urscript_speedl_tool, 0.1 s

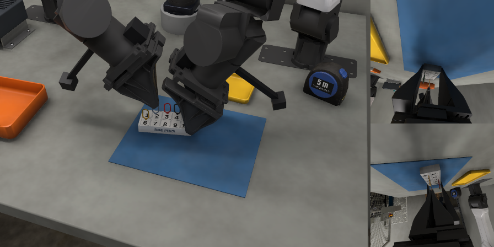R -54 408 487, 72 69 -7, 11 0 99, 1. L 15 447 484, -57 82 8, -12 1 -99, 39. Camera 465, 0 68 73, 100 0 0

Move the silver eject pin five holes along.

speedl(in_tool([0.000, -0.010, 0.002, 0.04, -0.02, -0.03]), a=5) # right
rq_move(255) # right
speedl(in_tool([0.000, 0.000, 0.000, 0.00, 0.00, 0.00]), a=5) # left
rq_move(133) # left
